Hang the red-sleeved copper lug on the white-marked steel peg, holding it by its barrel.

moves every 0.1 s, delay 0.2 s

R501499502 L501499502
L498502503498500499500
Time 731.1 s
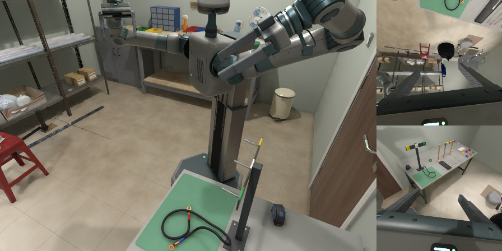C535 R421566513519566427403501475128e392586615 L521557400421560512490507401128e632545448

L494508504495500496500e497497498
L488516506491501493500e495499493
L481523507487502491495e493496492
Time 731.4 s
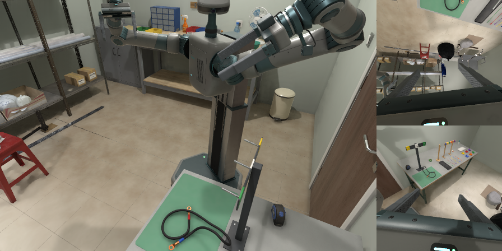C535 R421566513519566427403501475128e392586615 L521557400421560512490506401128e632545448

L475531508484504489500
L470539510481506488489
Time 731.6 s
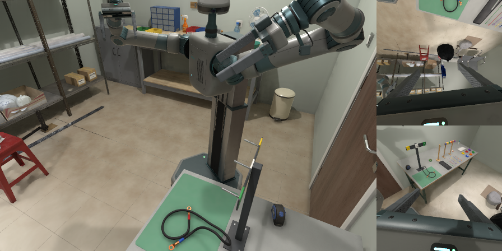C535 R421566513519566427403501475128e392586615 L519559400423562510490503401128e631545448

L466546511480508487500
L465550512479509487488
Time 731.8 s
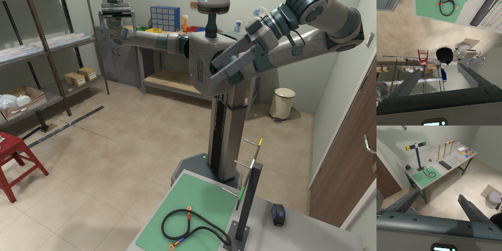C535 R421566513519566427403501475128e392586615 L516563401426567506489496401123e630544447

L464553512479510486500e473481484
L465555511479511486488e469483478
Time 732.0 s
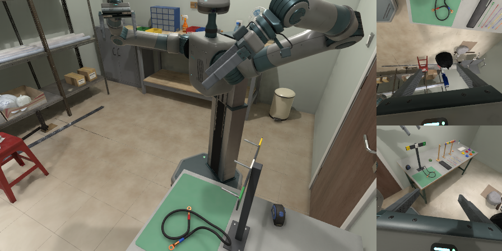C535 R421566513519566428403501475128e392586615 L512568402430571502486489402112e627541446

L466558510480513486500e463481476
L467559509481513486488
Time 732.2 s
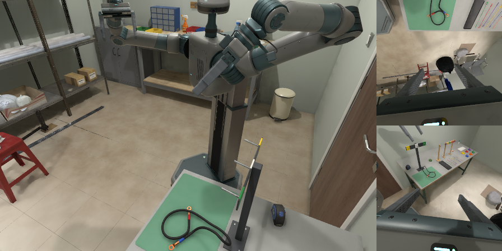C535 R421566513519566427403501475128e392586615 L506576403435576497480480404100e624537444

L469561508482514486500
L471563508483515486488e445476474
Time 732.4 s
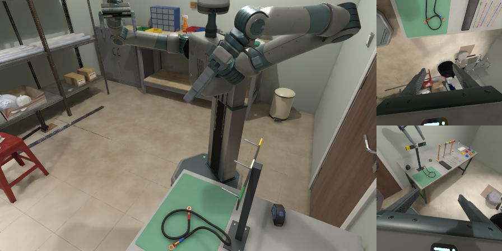C535 R421566513519566427403501475128e392586615 L500587405443581491471469410088e619535440

L473565507483516486500e441482469
L475566505484516486488e436487466
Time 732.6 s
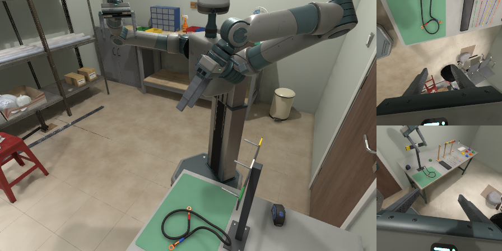C535 R421566513519566428403501475128e392586615 L496594406447584488464465414076e611530438

L478568503485516485500e430490465
L481569501485516485488e426495464
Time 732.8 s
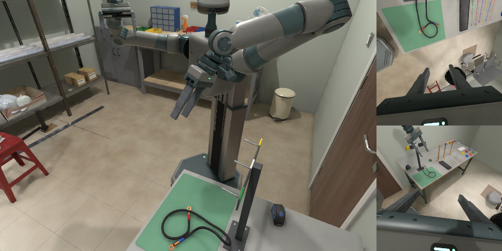C535 R421566513519566427403501475128e392586615 L490606407454587483452459422064e603527433

L485571500486517484500e425504462
L489571498487517484488
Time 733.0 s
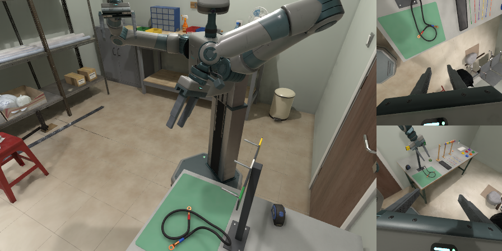C535 R421566513519566427403501475128e392586615 L486617407459589479442457430052e593525428

L493572496488517484500
L497572493488517484500
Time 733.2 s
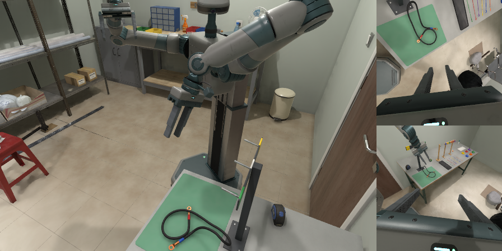C535 R421566513519566427403501475128e392586615 L484628407465590476433458439040e581524423

L502573492489518483500e428528468
L507573490489518483500e430533471
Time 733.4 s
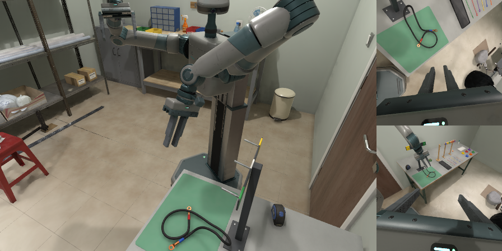C535 R421566513519566427403501475128e392586615 L482639406471592472424460448028e570526417

L513572488490518482500e435536474
L518571486491518482497e441540476
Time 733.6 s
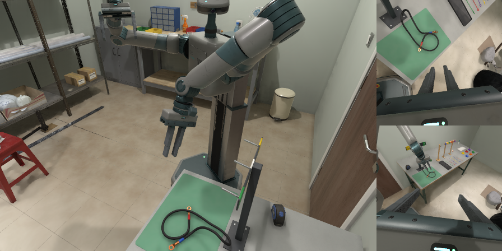C535 R421566513519566427403501475128e392586615 L482650405476592469417465458028e559530412

L523569484492518482497e450544477
L529567483493519482500e466552475
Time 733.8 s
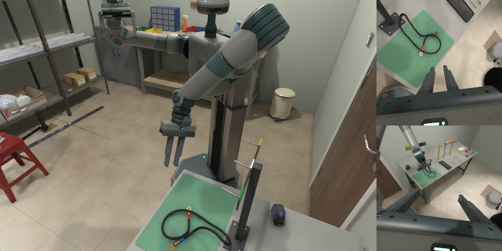C535 R421566513519566427403501475128e392586615 L483661403482592466410471468028e549535408

L534562482493517483500e476552477
L536556482494516484500
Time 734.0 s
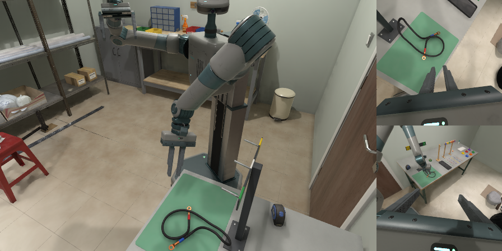C535 R421566513519566427403501475128e392585615 L486672401488592463405479478025e541542405

L533546484496512487500
L527534487497509491500
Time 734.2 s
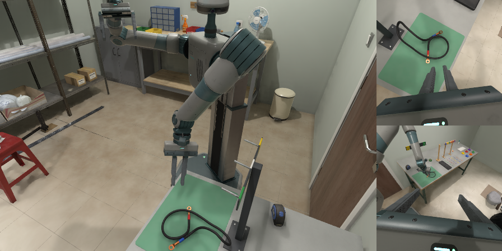C535 R421566513519566427403501475128e392585615 L491682398493592461402487488025e537550401

L519522492
L512511496499503497500
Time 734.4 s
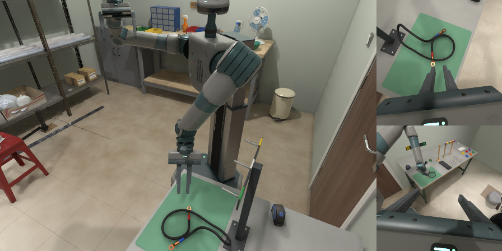C535 R421566513519566427403501475128e392586615 L496691395497591459400495496025e534556398

hold
hold
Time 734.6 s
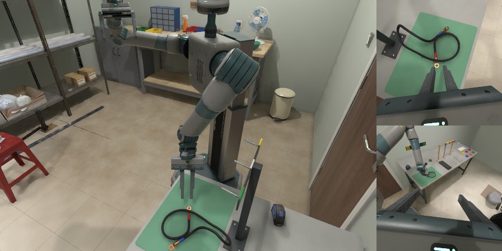C535 R421566513519566427403501475128e392586615 L499695393499591458400499500025e534560397

hold
hold
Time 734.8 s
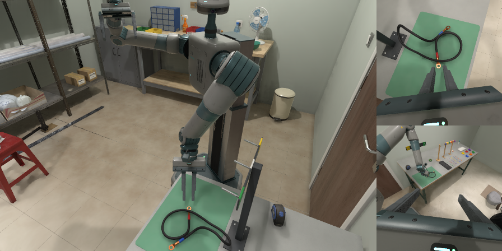C535 R421566513519566427403501475128e392586615 L501696393500591458400500501025e534561397

hold
hold
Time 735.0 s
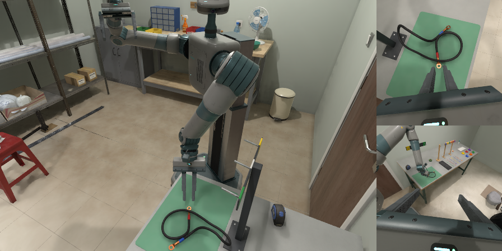C535 R421566513519566427403501475128e392586615 L501696393500591458400500501025e534561397

L501498502
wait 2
L501498501
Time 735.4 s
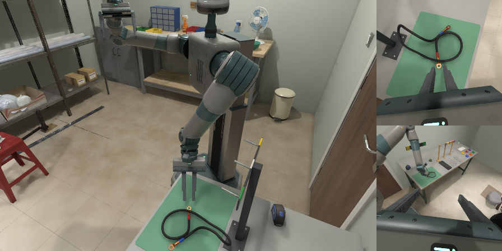C535 R421566513519566427403501475128e392586615 L501696393500591458400500501025e534561397

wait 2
L501500501
L501507499
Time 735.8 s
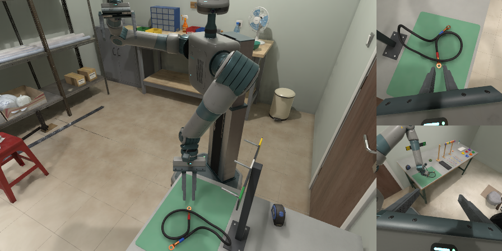C535 R421566513519566427403501475128e392586615 L501696393500591458400500501025e534560397

L501515498
L501522495
L501524493
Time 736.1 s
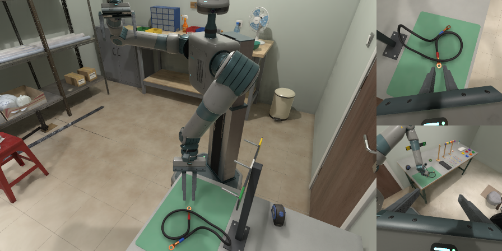C535 R421566513519566427403501475128e392586615 L501697393500591458400500501025e534561397

L501519490500500501500
L501511487
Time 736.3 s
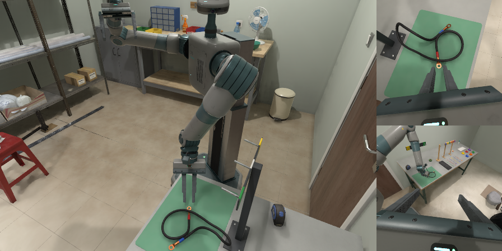C535 R421566513519566427403501475128e392586615 L501699392500591458400500501025e533564396

L501504485e501502499
L501500484e499497501
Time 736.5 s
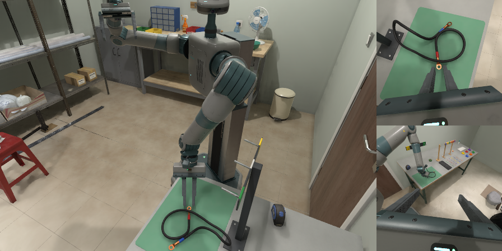C535 R421566513519566427403501475128e392586615 L501704391500591458400500501025e533567395

L500498483e499496501
L500498483e500497501
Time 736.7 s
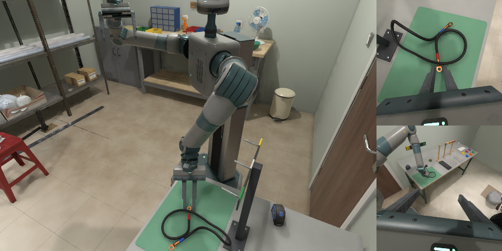C535 R421566513519566427403501475128e392586615 L501705388500591458400500500025e534568394

L500499484e499498501
L501500486
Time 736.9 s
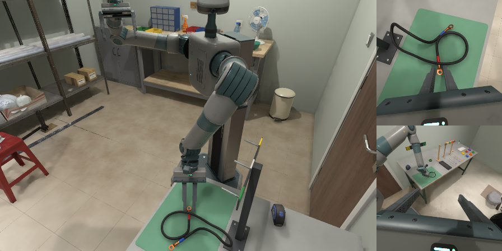C535 R421566513519566427403501475128e392586615 L501705386499591458400500501025e534567395

L501500490
hold
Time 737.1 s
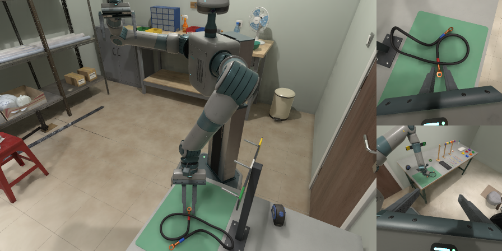C535 R421566513519566427403501475128e392586615 L501705383499591458400500501025e534567395

hold
hold
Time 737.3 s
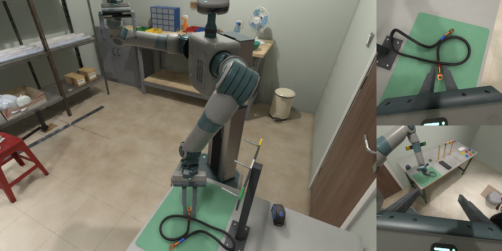C535 R421566513519566427403501475128e392586615 L501705381499591458400500501025e534567395

hold
L500500498499501500500
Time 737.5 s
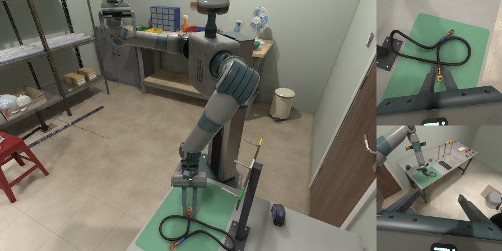C535 R421566513519566427403501475128e392586615 L501705380499591458400500501025e534566395

L500500496499503500500
hold
hold
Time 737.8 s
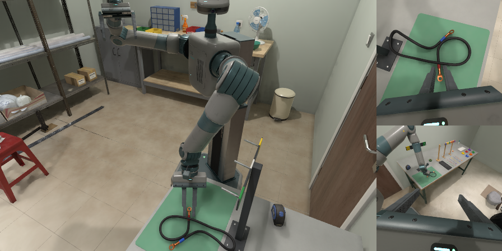C535 R421566513519566427403501475128e392586615 L501705380499591458400500501025e535567395

hold
hold
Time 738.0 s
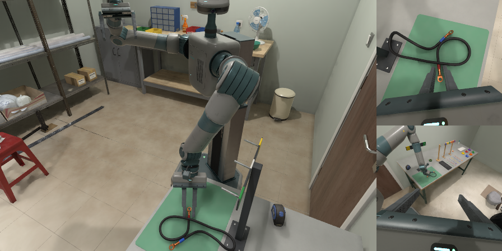C535 R421566513519566427403501475128e392586615 L501705380499590457400500503025e535567395

L501500499500500500475
hold
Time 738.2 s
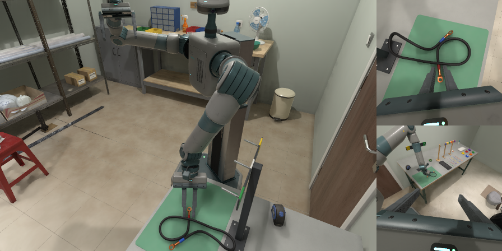C535 R421566513519566427403501475128e392586615 L501705380498590457400500503025e535567395

hold
hold
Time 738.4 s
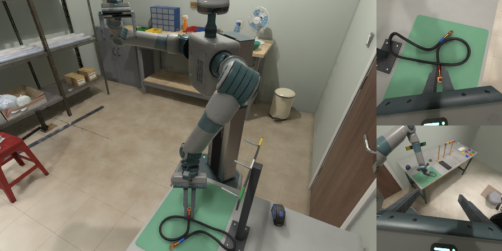C535 R421566513519566427403501475128e392586615 L501705379498591457400500503009e535567395

hold
hold
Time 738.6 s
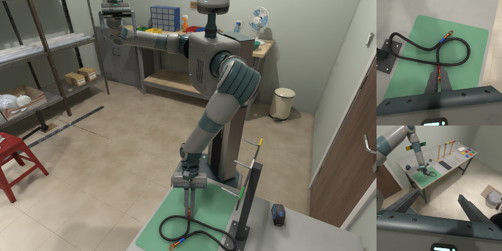C535 R421566513519566427403501475128e392586615 L501705379498591458400500503008e535566395

L500493500
L501485500499500499500
L501475500499503496500
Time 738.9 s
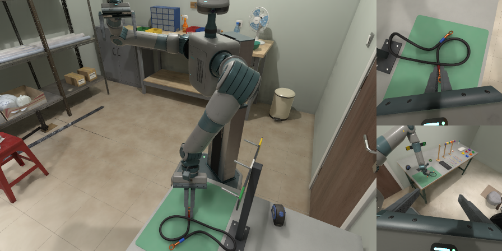C535 R421566513519566427403501475128e392586615 L501705379498591458400500503008e535566395

R501499502 L503467500498505493500e488470512
L504463499497509488500e485468514
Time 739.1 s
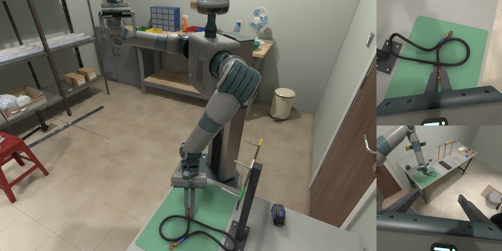C535 R421566513519566427403501475128e392586615 L501704379498591458400500503008e535565395

L505462498497511484500e481468516
L506461498497514481500e485472515
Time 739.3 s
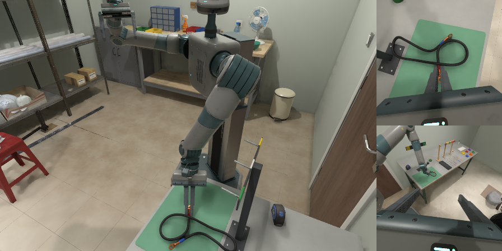C535 R421566513519566428403501475128e392586615 L501700379500590457400502506008e534561397

L507461497497515479500e488474514
L508460497498515479500e494478512
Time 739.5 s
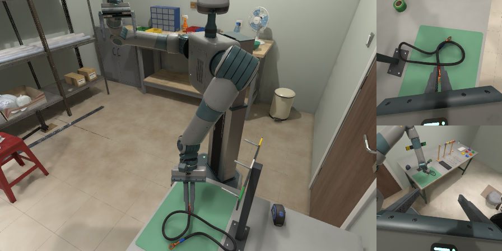C535 R421566513519566427403501475128e392586615 L502694378504589455401509511008e533556399

L509460496498515478500e500482509
L509459496499515478500e505486506
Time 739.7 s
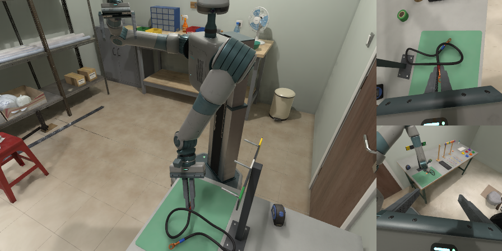C535 R421566513519566427403501475128e392586615 L502690378508589454403517516008e531552401

L509460496500515477500e509490503
L509460495501515477500e512494501
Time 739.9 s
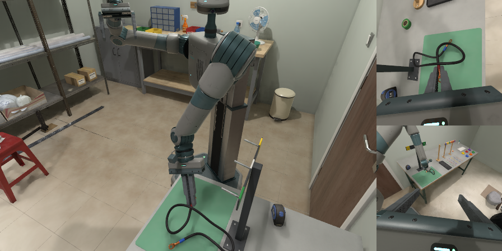C535 R421566513519566427403501475128e392586615 L504683377515586452408531526008e531548402

L510460495502514477500e514498499
L511460494502514477500e511497500
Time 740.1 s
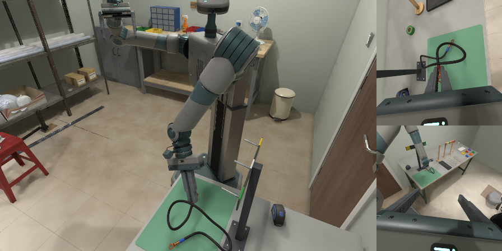C535 R421566513519566427403501475128e392586615 L505677376521584450415541533008e533546403

L511460494503513477500e509497500
L512460494503513477500e505496502
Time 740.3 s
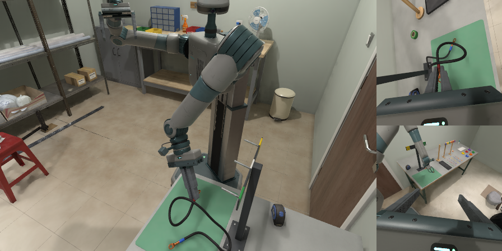C535 R421566513519566427403501475128e392586615 L506671375528582449423551540008e536545403

L511459494504513477500e501493504
L512459494504512477500e501495503
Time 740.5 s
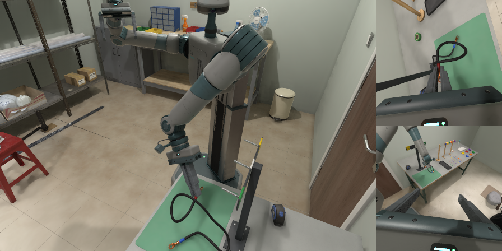C535 R421566513519566427403501475128e392586615 L508665374533579448433558546008e538545403

L512459493505512477500e499493504
L513460493506511476500e495491506
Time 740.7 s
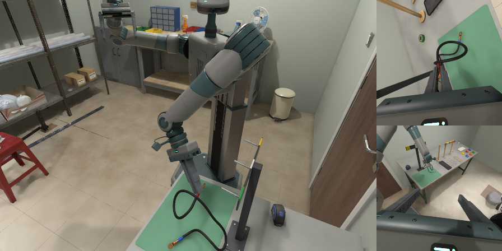C535 R421566513519566427403501475128e392586615 L510659373539576447444565551008e540544403

L513460492506511476500e496494504
L514460492507511476500e499495503
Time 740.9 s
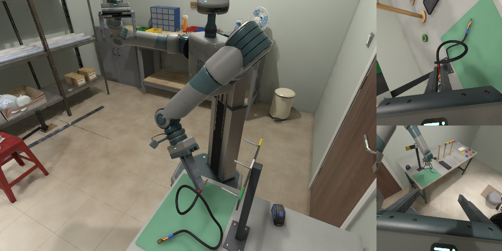C535 R421566513519566427403501475128e392586615 L511653372544572447455569557008e541543404

L514460492507510477500e498494504
L516459492508509477500
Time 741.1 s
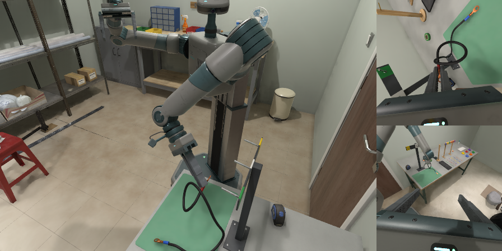C535 R421566513519566427403501475128e392586615 L513647371550568446468572561008e540541405

L517457491508509477500
L519453490508507479500
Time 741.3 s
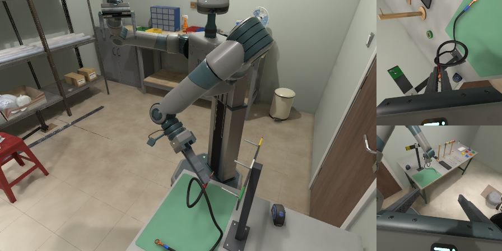C535 R421566513519566427403501475128e392586615 L515642369555564446481573566008e541541405

L520451489507506483500
L518455490504504489500
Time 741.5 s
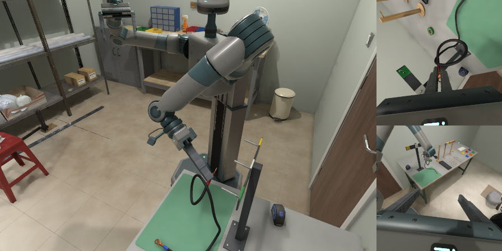C535 R421566513519566427403501475128e392586615 L518635368560559446493571570008e541538407

L515464492502502494500
L510477495
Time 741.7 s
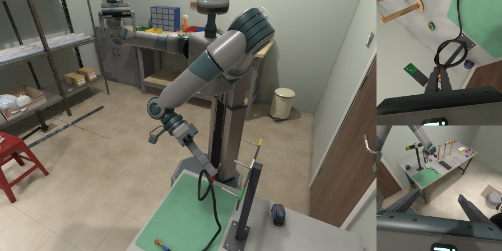C535 R421566513519566427403501475128e392586615 L520628366563555446503568573008e542535409

hold
hold
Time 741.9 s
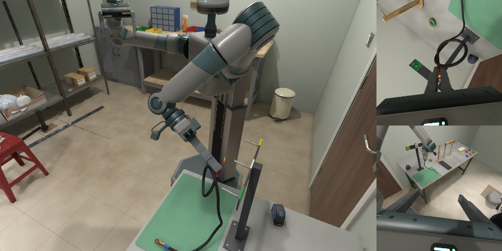C535 R421566513519566427403501475128e392586615 L523622364565554446507567574008e546532410

hold
hold
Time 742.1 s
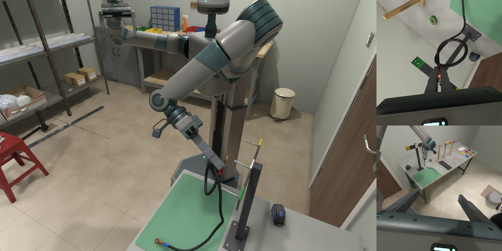C535 R421566513519566427403501475128e392586615 L524620363565553446507566574008e547531411

hold
hold
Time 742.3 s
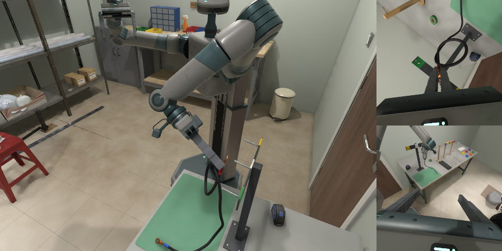C535 R421566513519566427403501475128e392586615 L524620363565553446507566574008e547531411

hold
hold
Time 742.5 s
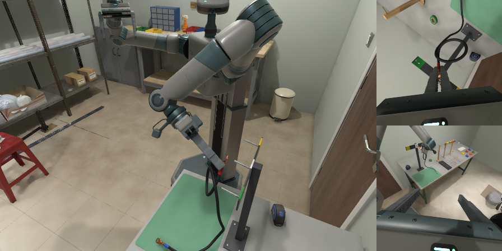C535 R421566513519566427403501475128e392586615 L524620363565553446507566574008e547531411

hold
hold
